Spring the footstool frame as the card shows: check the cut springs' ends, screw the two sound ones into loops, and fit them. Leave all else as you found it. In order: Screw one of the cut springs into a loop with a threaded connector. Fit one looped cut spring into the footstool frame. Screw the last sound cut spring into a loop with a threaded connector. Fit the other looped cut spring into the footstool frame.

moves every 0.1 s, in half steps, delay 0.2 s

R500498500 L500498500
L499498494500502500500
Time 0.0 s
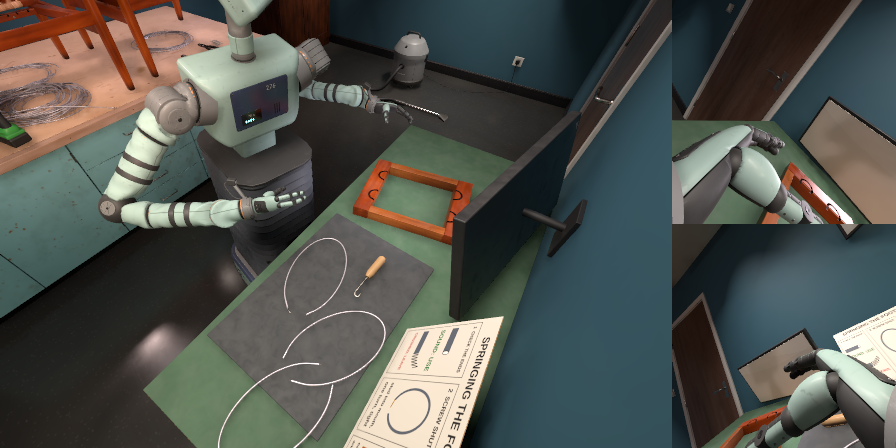C549 R469653418573511567565461435081t513490603i518589604m503590605e350656405 L558655517530514406406490468081t513510603i518411604m503411605e457653582

L499498471500510500500
L498498434502522499500
L492496391505536497500e575536489
L479490359508550494500e603542482
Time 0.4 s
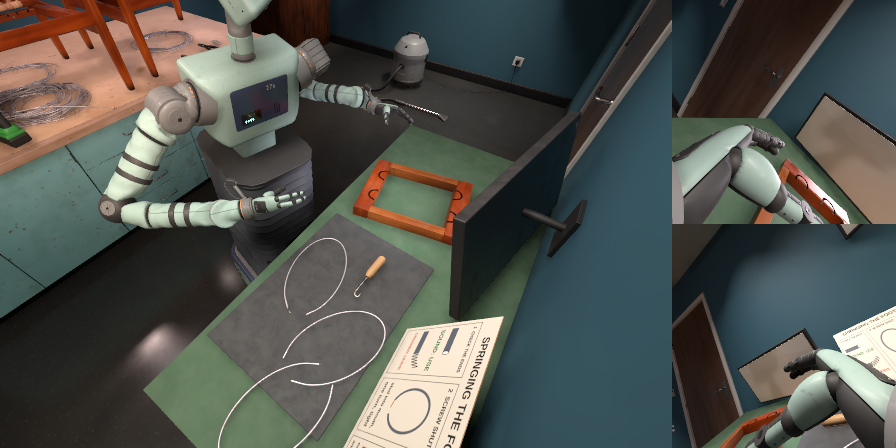C549 R469653418573511567565461435081t513490603i518589604m503590605e350656405 L558655512525514404404491474081t513510603i518411604m503411605e459654582

L464482337515562487500e632538474
L445474330524568479500e654528461
L430470341528572468500e667512448
L422470362535572457500e674492437
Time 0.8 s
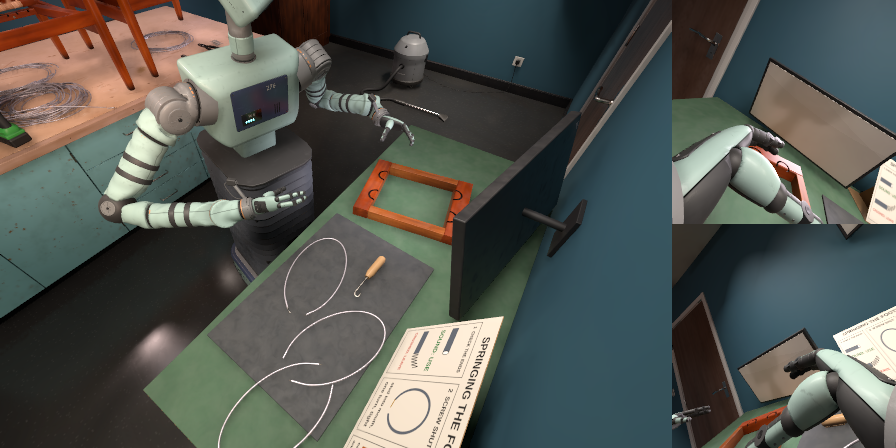C549 R470653418574511567565461435081t513490603i518589604m503590605e350656405 L551653479487522403401499513081t513510603i518411604m503410605e481663577

R498496501 L426474389540566446500e669468430
L440480417541556440500e655446429
L460484445542546438500e636430432
L481484469540536438500
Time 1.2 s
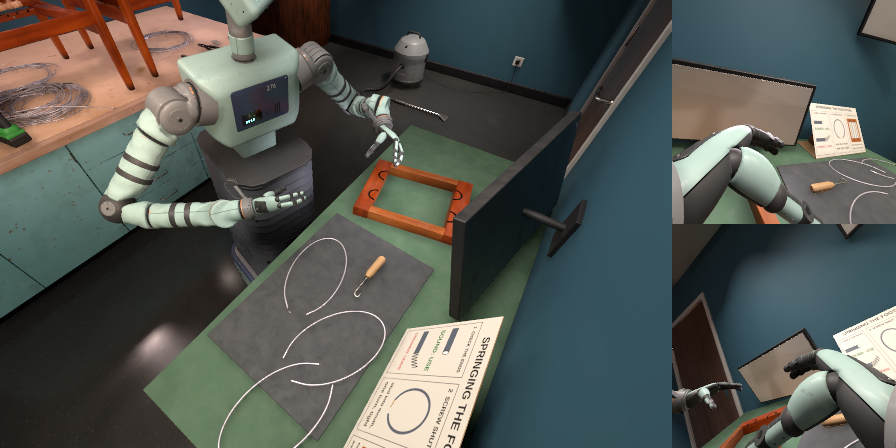C549 R470653418574511567565461435081t513490603i518589604m503590605e350656405 L534649451457557430424519562081t513510603i518411604m503410605e517663563

L498486483533526442500
L510486492526518453500
L513486499519510465500
L508488502511504480500
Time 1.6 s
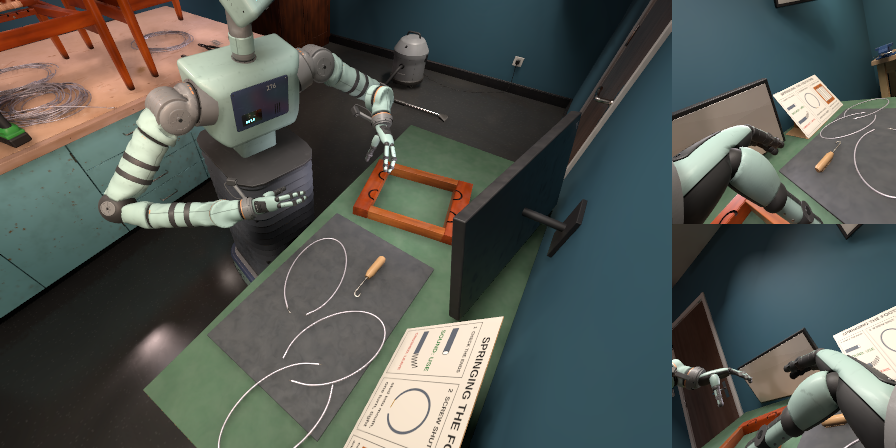C549 R469653418574511567565461435081t513490603i518589604m503590605e350656405 L532648445477588459452526584081t513510603i518411604m503410605e542647550

L502492500504502493500
hold
L500498502
hold
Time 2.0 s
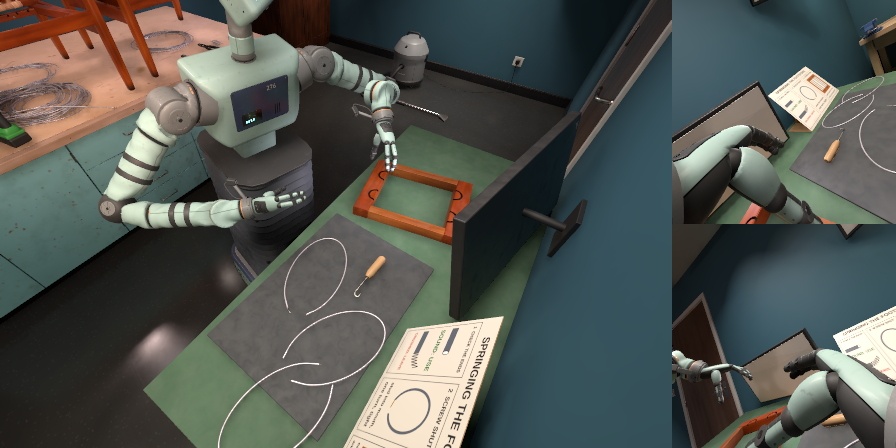C549 R469653418573511567565461435081t513490603i518589604m503590605e350656405 L534647445487593466459526587081t513510603i518411604m503410605e547640546

hold
hold
L498496501
L497494503
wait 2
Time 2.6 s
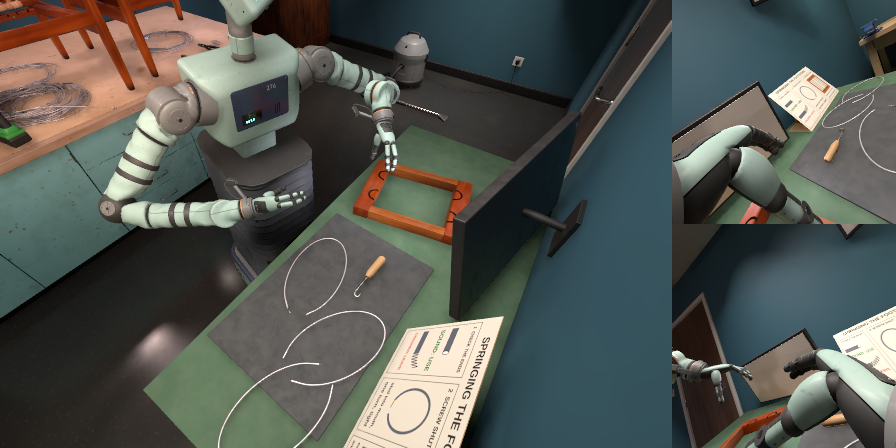C549 R469653418573511567565461435081t513490603i518589604m503590605e350656405 L534647445487593466459526587081t513510603i518411604m503410605e547640547

R494492484489504512500
R489488469478506521500
R490486465475506525500
R491486463475508527500
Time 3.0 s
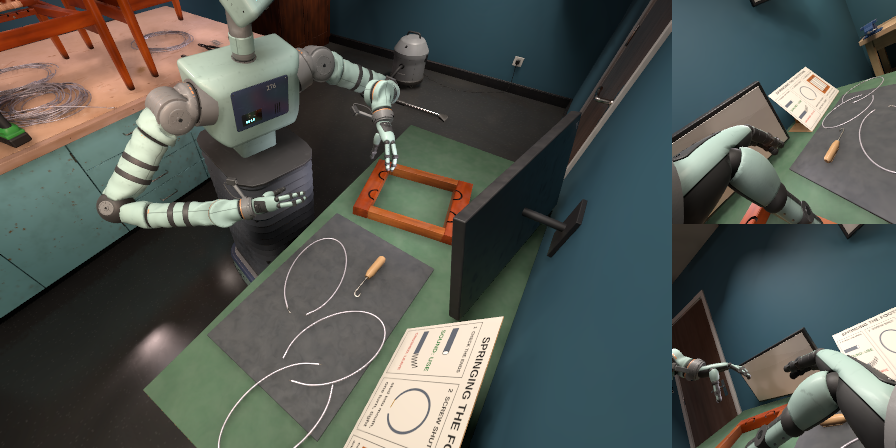C549 R469652416574519565566461436081t513490603i518589604m503590605e348649400 L534646445487593466459526587081t513510603i518411604m503410605e547640547

R490486465475508527500
R490486467475508527500
R490486465473506524500
R490486465473506524500
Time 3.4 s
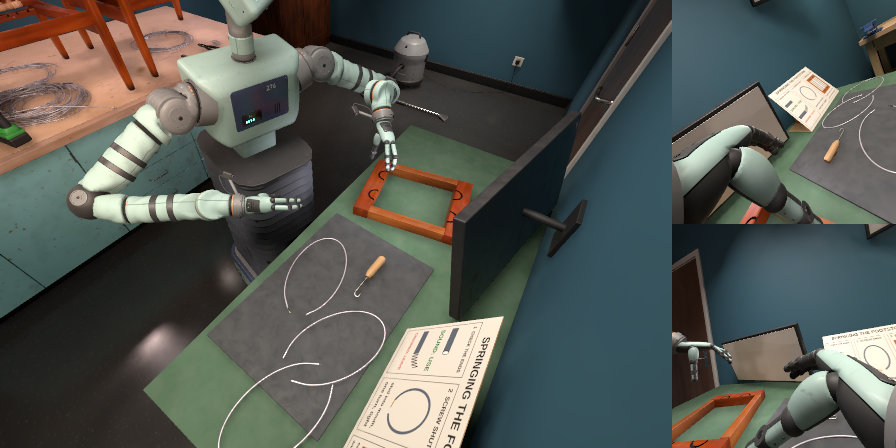C549 R467651408571543556570463439081t513490603i518589604m503590605e347635392 L534646445487593466459526587081t513510603i518411604m503410605e547640547

R492486467475508527500
R492486465475508527500
R490486465475506527500
R490486467475508527500
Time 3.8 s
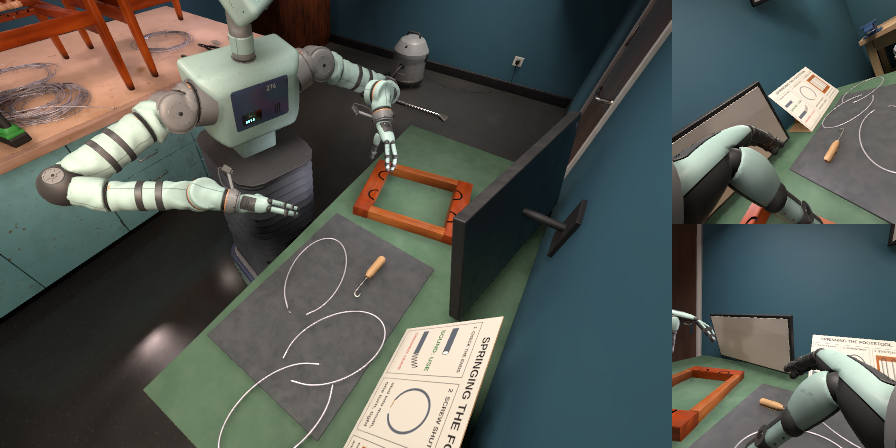C549 R465649399563566541574466442081t513490603i518589604m503590605e349615384 L534646445487593466459526587081t513510603i518411604m503410605e547640547

R492486467475508525500
R492488467475506527500
R492488465473506526500
R493488469475506525500
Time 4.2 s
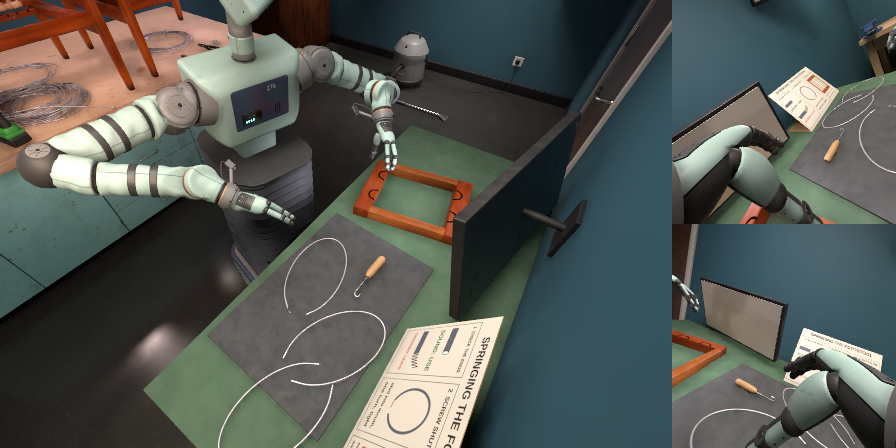C549 R463647389548585521577471444081t513490603i518589604m503590605e353598381 L534646445487593466459526587081t513510603i518411604m503410605e547640547

R494492482486504515500
hold
hold
hold
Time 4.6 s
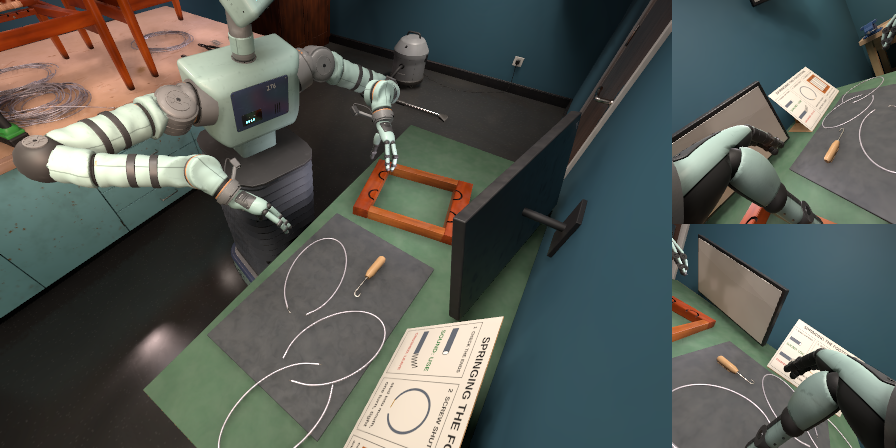C549 R461646383535593508580474445081t513490603i518589604m503590605e355596380 L534646445487593466459526587081t513510603i518411604m503410605e547640547

hold
hold
R500496502
R500494502
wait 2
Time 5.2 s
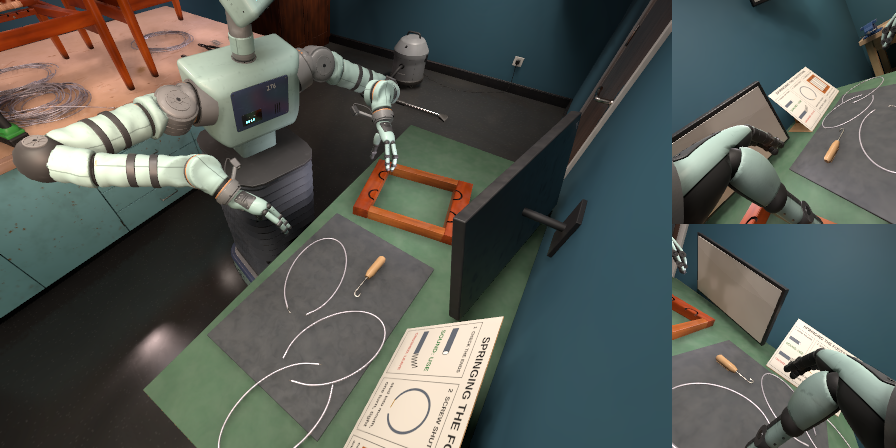C549 R461646383535593508580474445081t513490603i518589604m503590605e355596380 L534646445487593466459526587081t513510603i518411604m503410605e547640547

hold
Lm500501500
Li498500500m500513500
Li497500500m500540488
Li496500500m501547471
Li497500500m502536460
Li498500500m502516468
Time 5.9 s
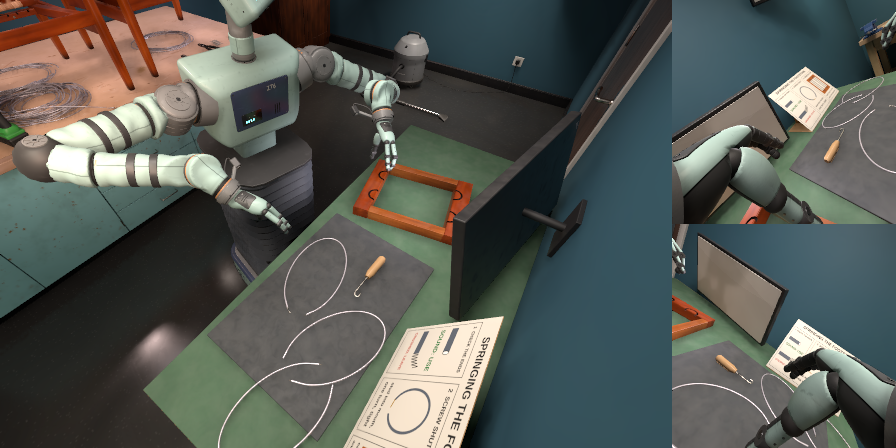C549 R461646383535593508580474445081t513490603i518589604m503590605e355596380 L534646445487593466459526587079t513510603i516411604m503427604e547640547

hold
hold
hold
Rm500499500
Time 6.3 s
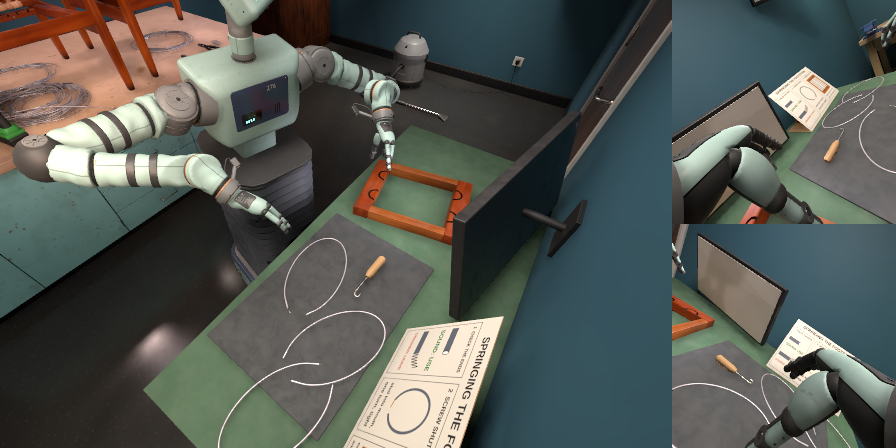C549 R461646383535593508580474445081t513490603i518589604m503590605e355596380 L534646445487593466459526587061t513511603i513411604m505463564e547640547

Ri498500500m500487500
Ri497500500m500460488
Ri496500500m501453471
Ri497500500m502464460
Rm502484468
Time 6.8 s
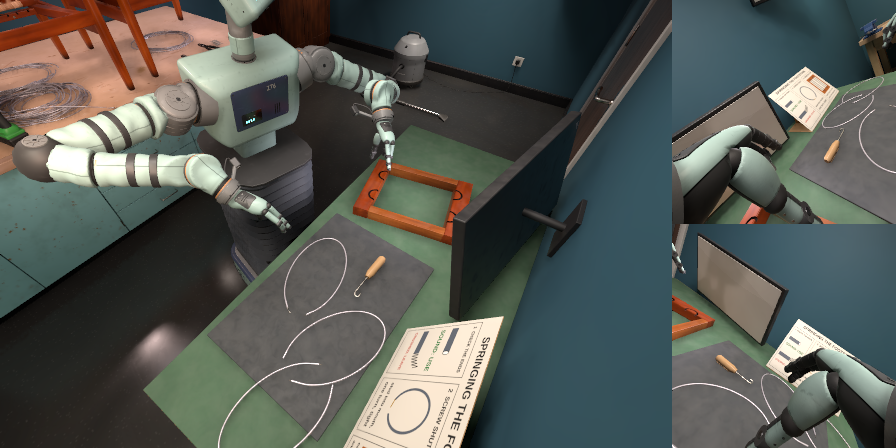C549 R461646383535593508580474445079t513490603i516589604m503573604e355596380 L534646445487593466459526587061t513510603i513411604m505463563e547640547

Ri499500500
hold
hold
B501496501
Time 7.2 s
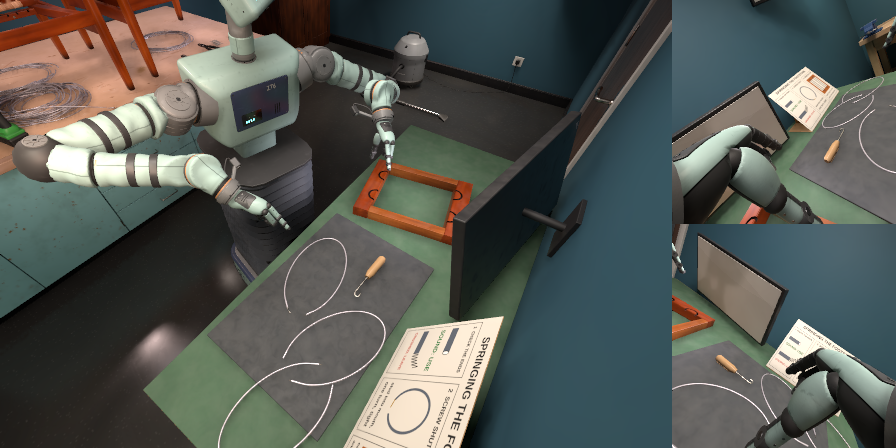C549 R461646383535593508580474445061t513489603i513589604m505537564e355596380 L534646445487593466459526587061t513510603i513411604m505463563e547640547

B505486505
B511473510
B516461514
R491504487 B519453516
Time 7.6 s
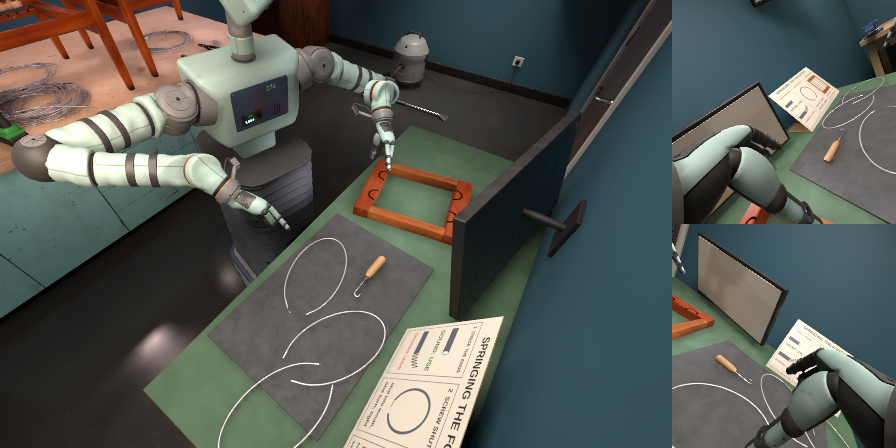C549 R461645382535593507580474446061t513490603i513589604m505537563e354596377 L533646445487593466458526587061t513510603i513411604m505463563e546640545

B520450517
B519452516
B516459514
L502498511 B512471510
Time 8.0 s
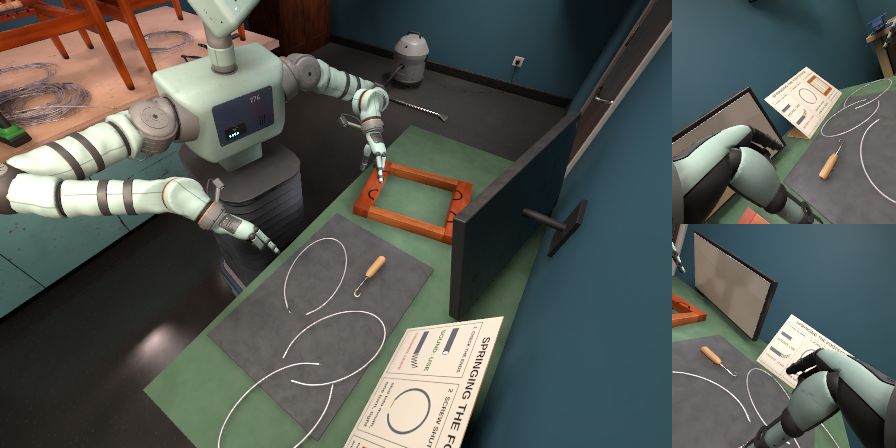C549 R456646363535593510582474449061t513490603i513589604m505537563e350596355 L525646429489593466454526585061t513510603i513411604m505463563e534640531

B506485505
B503491503
B505484505
B509471510
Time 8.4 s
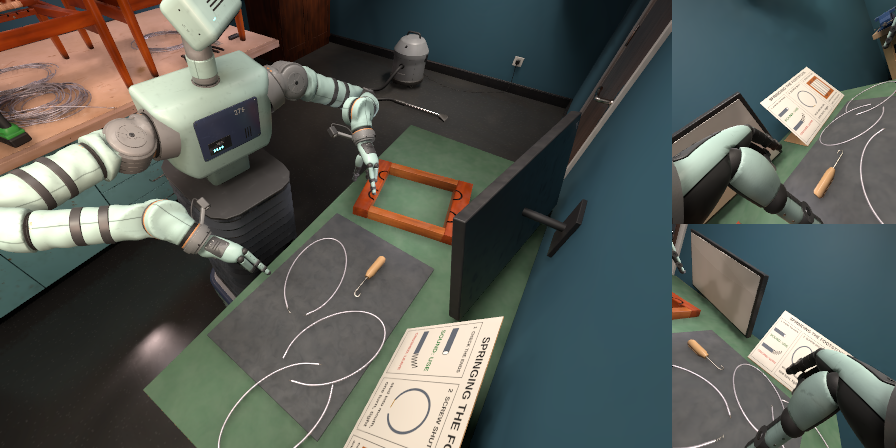C549 R453646351535593511584474452061t513490603i513589604m505537563e349596340 L520646419490594466451525584061t513510603i513411604m505463563e525640523

B512459513
B515451515
B516449517
B515452516
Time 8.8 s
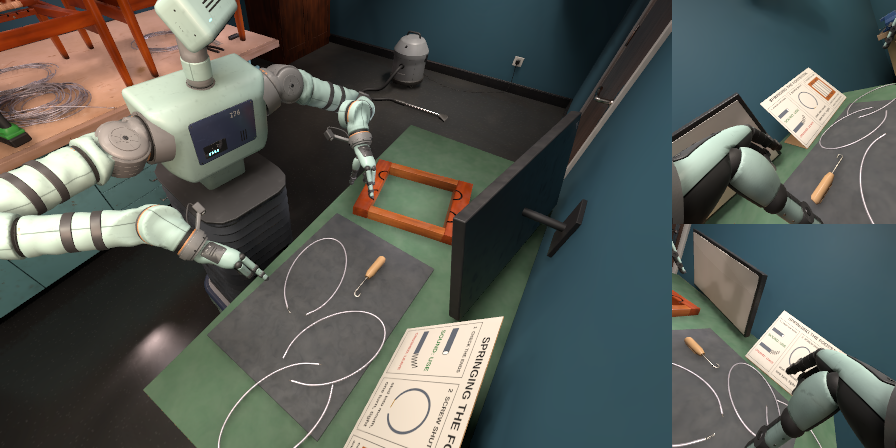C549 R452646344534593511585474455061t513490603i513589604m505537563e346596327 L517647413491593465449526582061t513510603i513411604m505463563e518640514

B513460513
B509471510
B504485505
B502491503
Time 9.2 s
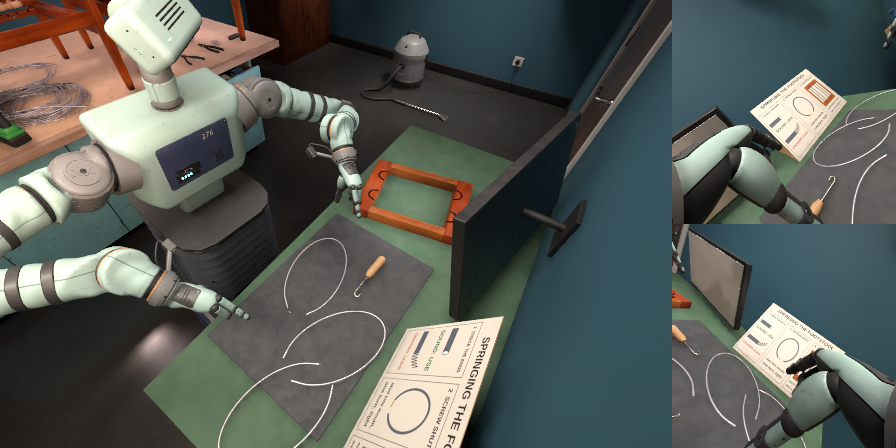C549 R446646323534593514587474458061t513490603i513589604m505537563e342596304 L508646396493593465445526580061t513510603i513411604m505463563e505640500

B504483506
B507469511
B509456515
B511449517
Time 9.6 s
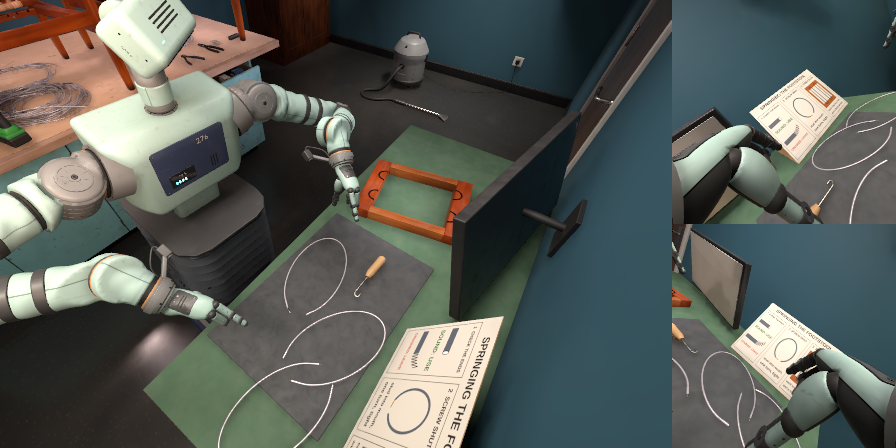C549 R446645321533593513588474460061t513490603i513589604m505537563e341596297 L506646394493593464444526578061t513510603i513411604m505463563e501640495

B512448517
B510452516
B508461513
B506474509
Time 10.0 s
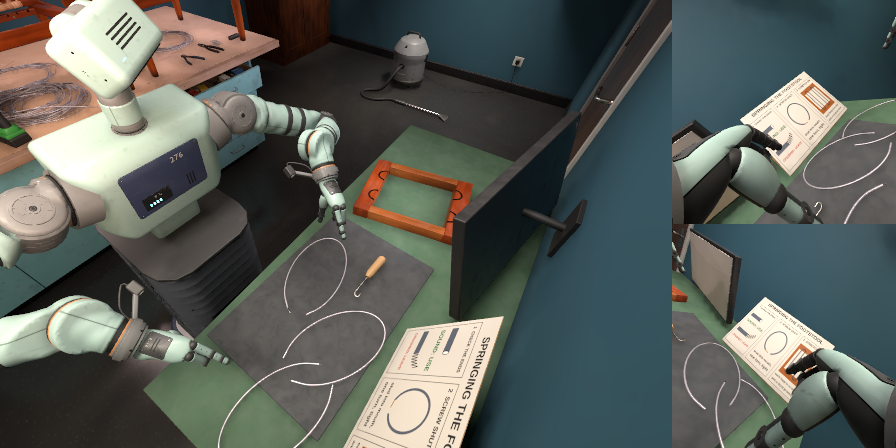C549 R440647301533593516590474464061t513490603i513589604m505537563e338596275 L496646377495593465440526576061t513510603i513411604m505463563e488640480

B503489504
hold
hold
hold
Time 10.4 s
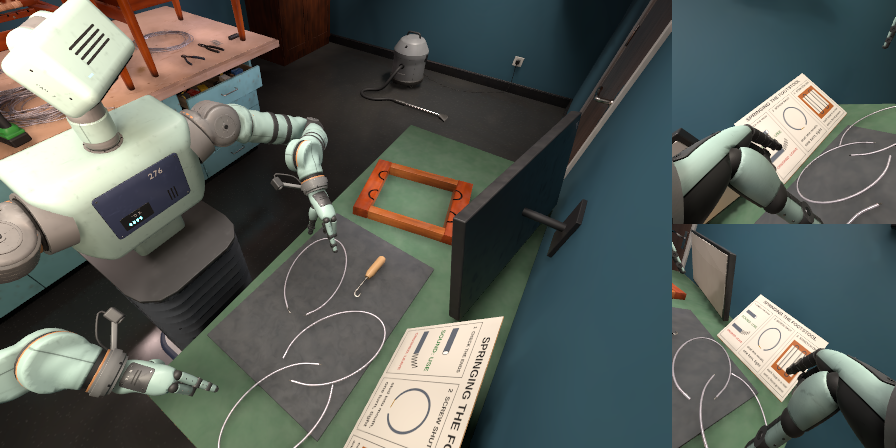C549 R438646292532593517591474467061t513490603i513589604m505537563e337596262 L492646370496593465438526574061t513510603i513411604m505463563e480640473

hold
hold
hold
hold
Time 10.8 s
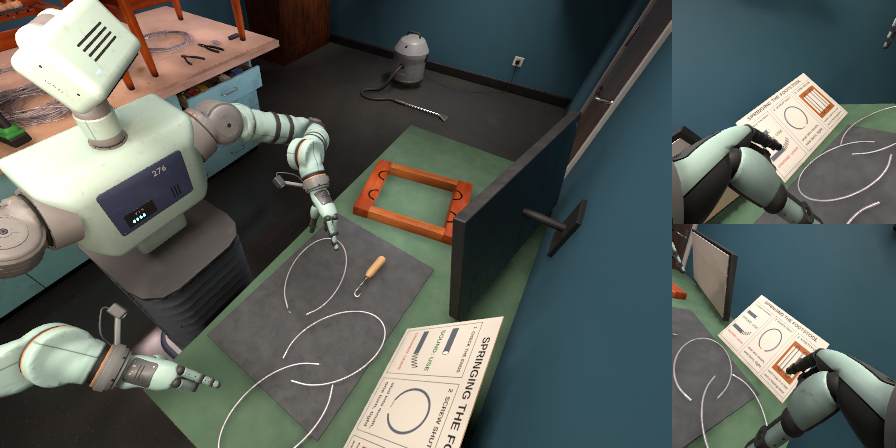C549 R438646293532593516591474467061t513490603i513589604m505537563e337596263 L493646371496593464438526574061t513510603i513411604m505463563e480640473

hold
hold
R514504503501484502500t500502501i500497501 L490506483501494502500t500498501i500503501
R528512505501470504500t500508501i500492501 L482514465502490507500t500492501i500508501
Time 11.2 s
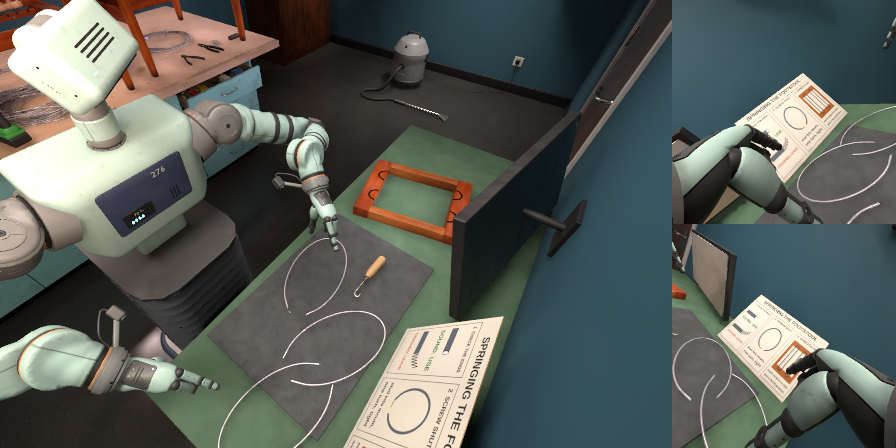C549 R438646293532593516591474467061t513490603i513589604m505537563e337596263 L493646371496593464438526574061t513510603i513411604m505463563e480640473

R534514504501466506500t500510498i500489496 L481518460502490507500t500490498i500511496
R534514506502466507500t500512494i500488491 L480520462502490507500t500488494i500512491
R533514508501466504500i500489487 L480520464502488507500i500511487
R533516510499464504500i500490490 L479520466502488507500i500510490
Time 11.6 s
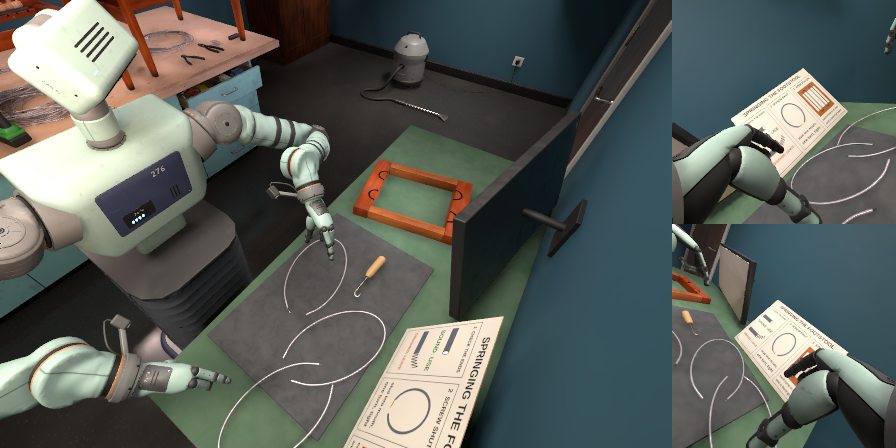C549 R443649294525594522596478484052t513495604i513580605m505537563e342597261 L490650365495594465433522571051t513505604i513420605m505463563e483643465

R533516508499464504500t497498492i501490495 L481524469501490506500t496502492i500510495
R533518508499466504500i501490499 L481526469501492506500t499504490i501510499
R533522508499466506500t498499488i501489500 L483528469502490507500t499501488i501511500
R533524508499466506500t499506492i500495500 L483528469502490507500t500494492i501505500
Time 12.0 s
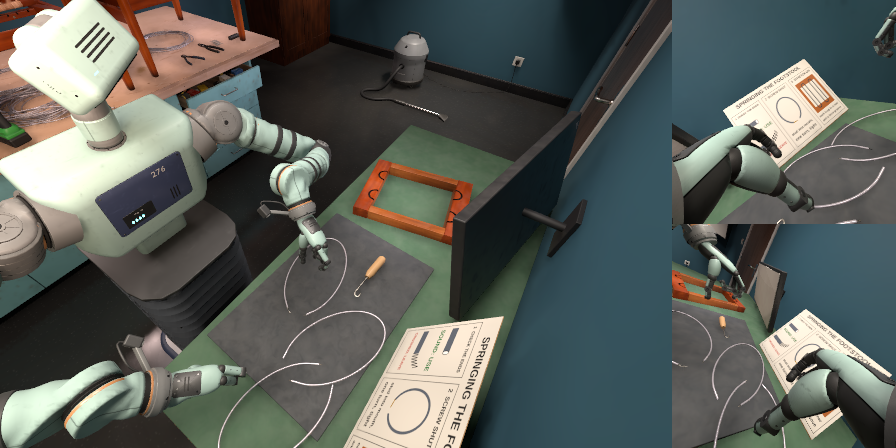C549 R451653295515595528598482511031t514508605i513566592m505537563e353600259 L486655356493594466426517565030t514492605i513434592m505463563e485649454

R535526510499466504500t500510495i500495500 L483530469501492506500t501490495i501505500
R535526510499464504500t501510497 L482530471501492504500t501490497
R533528510497464505500t501509499 L484530473501490504500t501491499
R533530510495466505500i500499499 L486530474501490506500i500503499
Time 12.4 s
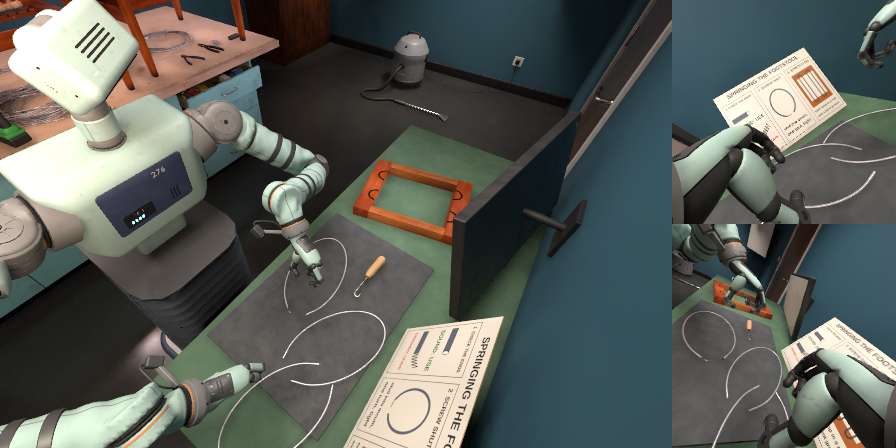C549 R459659297503595530592486536023t513512592i514557592m505537563e366608259 L482663349490594467421512559023t513488592i514443592m505463563e483655444

R535532510497466503500t500503499i501493497m500500499 L486532474501492506500t500493497i501510495m500500498
R535532510497466503500t500499500i500500499m499500500 L486534474499492504500t500499500i499500500m499500500
R533536510495468503500t501503500i500501501 L486534474499492504500t500497500
R533538510493468502500t501504499i500498500 L485534476501492506500i499495502m500500501
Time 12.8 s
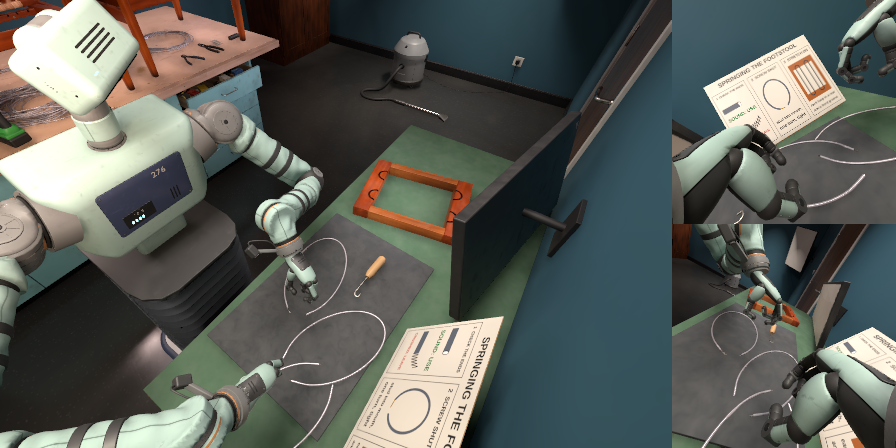C549 R466667299491596528579490561012t514521591i515554591m505537562e382617264 L479670342488594468416508554011t514479590i515448591m505463562e479660437

R535538510493466502500t501512495i502489495m500500497 L485536476501492506500
R535540510495466503500t500501500i500501500m501500500 L485536476499494504500i500499500
R535542510493466502500t500499501e588526579 L487536478499494504500
R535542509491466502500m500500502e596524604 L489534479499492504500
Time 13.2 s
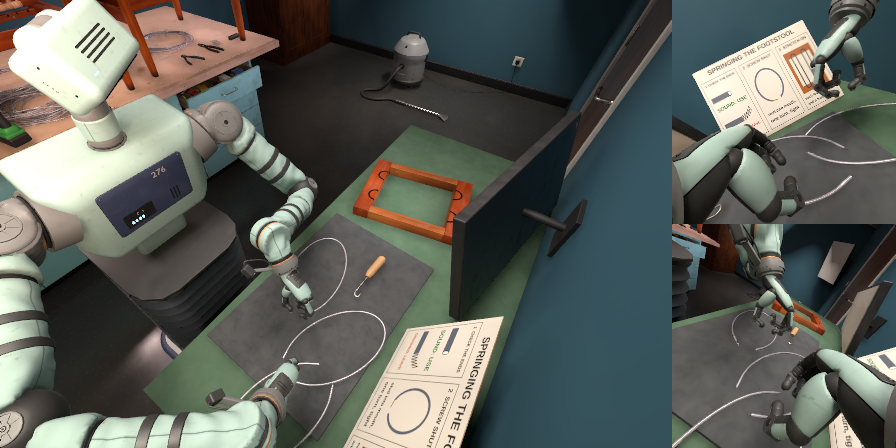C549 R474676300482596521560494579006t515525589i515550590m505537562e398623273 L476679336486593467412504548009t514476590i515446592m505463562e474665432

R529540509493470502500e603506628 L487532478499492504500
R512526511495482503500e579490608 L488532481499494504500
Re536490554 L493520488500496502500
hold
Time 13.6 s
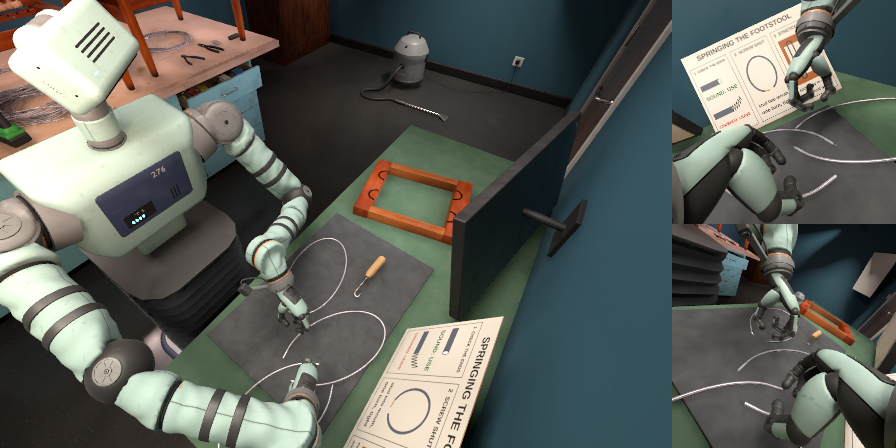C549 R481686302475596514538497592009t514524590i515554591m505537562e419627295 L474688331485593466410501543009t514476590i515445592m505463562e469668427

L496498499500500500500
hold
hold
hold
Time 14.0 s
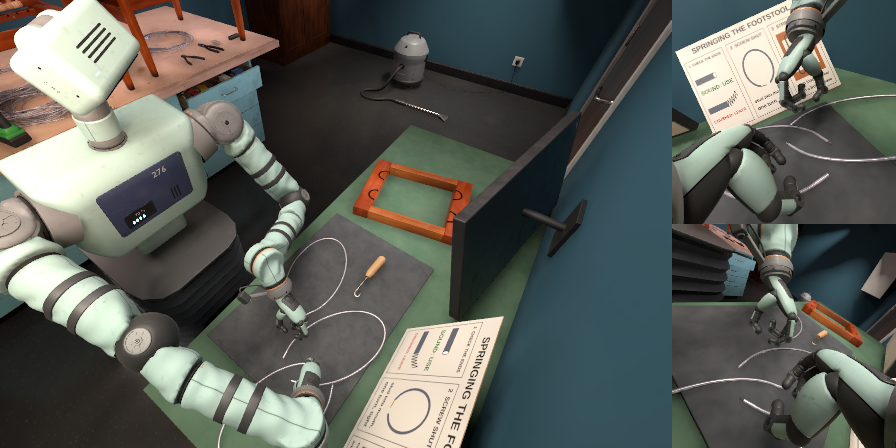C549 R482687302475596511536498593009t514524590i515554591m505537562e423626302 L473691329485593466409500542009t514476590i515445592m505463562e468669426

hold
hold
hold
R493494502e491506486 L500494500
Re478516462 Le505506495
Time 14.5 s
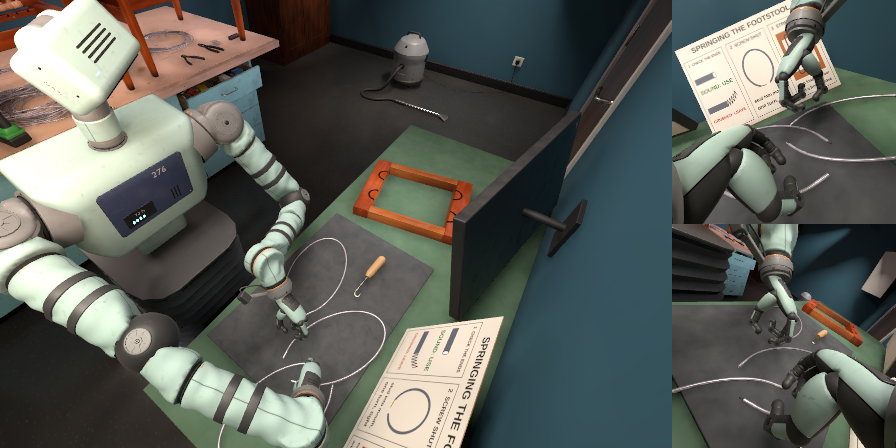C549 R482687302474596511536499593009t514524590i515554591m505537562e423626302 L473691329485593466409500542009t514476590i515445592m505463562e468669426

R495494503e475524451 Le506520491
R496494501e479530450 L498496500e505530487
Re484530455 Le506536485
R498496501e489528462 Le506538483
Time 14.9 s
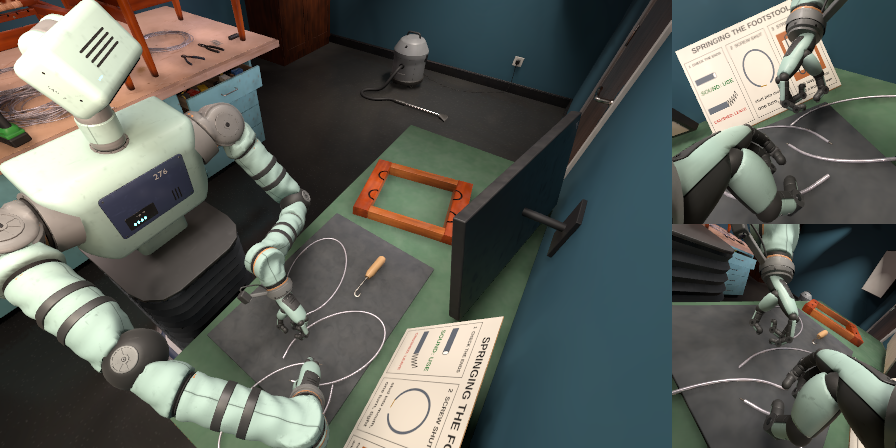C549 R482687303475596511536499593009t514524590i515554591m505537562e419629294 L473690329485593466409500542009t514476590i515445592m505463562e469671425

Re493524469 L498496501e506534485
R496496501e496518481 L498498501e503526486
R496496501e502510492 Le502514492
hold
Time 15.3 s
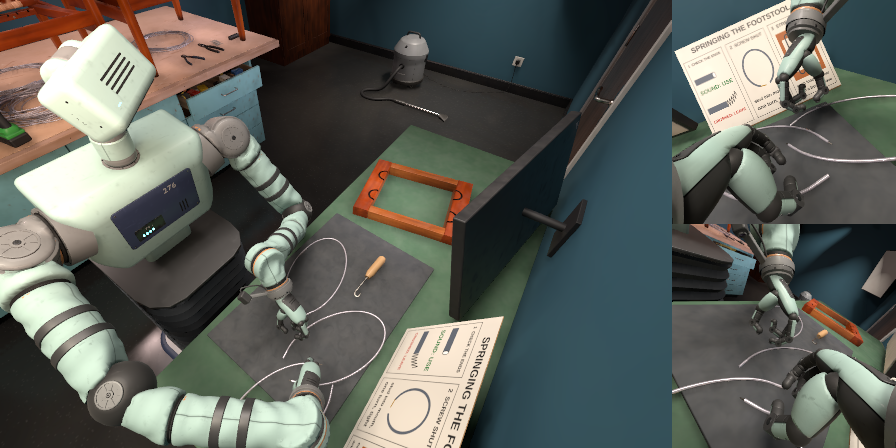C549 R482687302475596511536499593009t514524590i515554591m505537562e416635284 L473691329484593466409500542009t514476590i515445592m505463562e470679422

hold
hold
Le534476502
Le569448504
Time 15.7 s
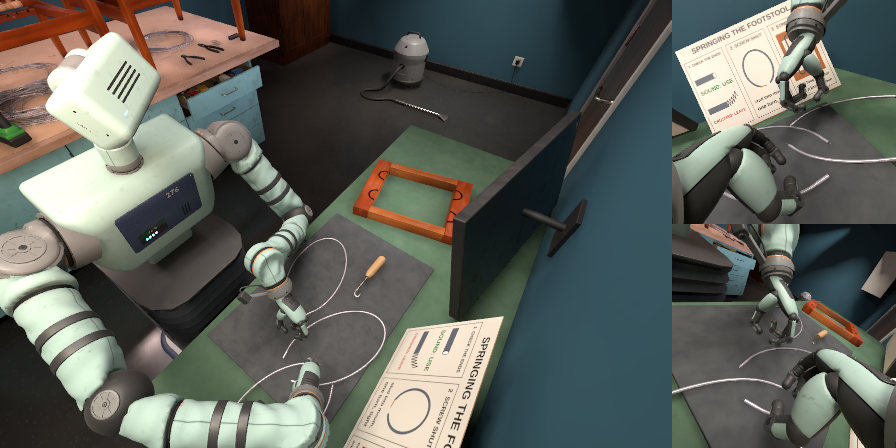C549 R482687302475596511536499593009t514524590i515554591m505537562e415637282 L473690329485593466409500542009t514476590i515445592m505463562e470681421

L500496500e578432502
Le573424497
Le563426493
Le538454495
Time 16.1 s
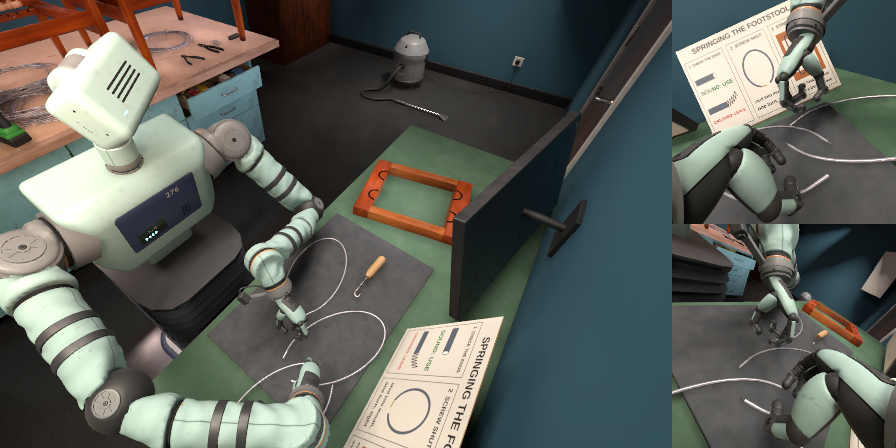C549 R482687302474596511536499593009t514524590i515554591m505537562e415637283 L473691329485593466409501542009t514476590i515445592m505463562e481672422

hold
hold
R492514506 L493512494
R485534511 L487526485500498500500
